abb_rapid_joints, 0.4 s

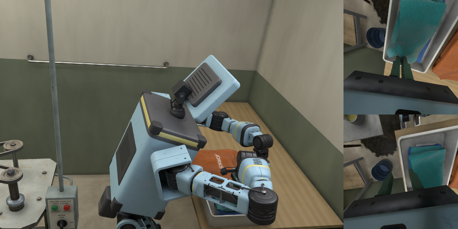R joints 124 52 -103 133 96 -83 79, 348 -201 1007, -1 0 -100, -2 100 0, 42. L joints 102 -2 -76 74 81 -91 72, 489 -109 1007, 0 -18 -98, 2 98 -18, 6. Torso joints 461. Base. Camera -261 -1187 1981, 23 85 -47, 97 -20 11
T_ROB_R: MoveAbsJ [124.4,52.0,-102.9,133.4,96.1,-83.1,79.0], vmax, fine, tool0;
T_ROB_R: g_MoveTo 42.3;
T_ROB_L: MoveAbsJ [101.8,-2.0,-76.4,73.6,81.1,-90.7,72.4], vmax, fine, tool0;
T_ROB_L: g_MoveTo 6.1;
Set_torso [460.5];
Set_base [0.0,0.0,0.0];

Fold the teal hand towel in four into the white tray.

T_ROB_R: MoveAbsJ [124.5,52.0,-102.7,132.7,96.5,-83.4,78.3], vmax, fine, tool0;
T_ROB_L: MoveAbsJ [102.9,3.3,-71.3,82.8,84.6,-89.7,76.3], vmax, fine, tool0;
T_ROB_L: g_MoveTo 6.6;
Set_torso [461.5];
Set_base [0.0,0.2,0.0];
